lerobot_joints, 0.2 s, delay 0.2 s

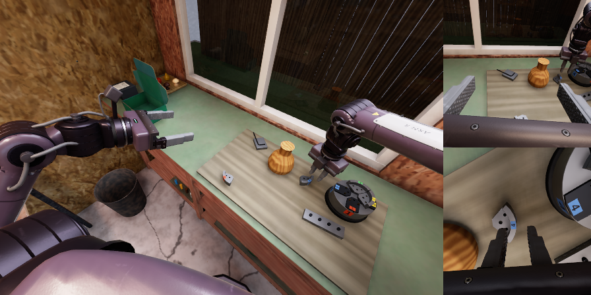R joints 95 20 -114 61 -72 14 -6, 604 -171 84, 0 -2 -100, -65 -76 1, 26. L joints -34 44 61 144 -59 9 -101, 421 273 337, 79 -53 -31, -55 -84 4, 110. Torso joints 769. Base. Camera 130 32 639, 63 25 -74, 37 -93 0
{"right_j1.pos": 95.1, "right_j2.pos": 19.6, "right_j3.pos": -114.4, "right_j4.pos": 61.1, "right_j5.pos": -72.4, "right_j6.pos": 14.1, "right_j7.pos": -6.5, "right_grip.pos": 24, "left_j1.pos": -33.9, "left_j2.pos": 44.0, "left_j3.pos": 61.2, "left_j4.pos": 144.0, "left_j5.pos": -59.0, "left_j6.pos": 8.5, "left_j7.pos": -100.7, "left_grip.pos": 100, "t1.pos": 769.0, "forward.pos": 0.0, "left.pos": 0.0, "turn_left.pos": 0.0}

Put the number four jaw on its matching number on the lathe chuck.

{"right_j1.pos": 92.6, "right_j2.pos": 17.9, "right_j3.pos": -114.5, "right_j4.pos": 58.0, "right_j5.pos": -70.7, "right_j6.pos": 14.4, "right_j7.pos": -6.4, "right_grip.pos": 24, "left_j1.pos": -34.1, "left_j2.pos": 43.8, "left_j3.pos": 61.1, "left_j4.pos": 144.0, "left_j5.pos": -58.9, "left_j6.pos": 8.5, "left_j7.pos": -100.9, "left_grip.pos": 100, "t1.pos": 769.9, "forward.pos": 0.0, "left.pos": 0.0, "turn_left.pos": 0.0}
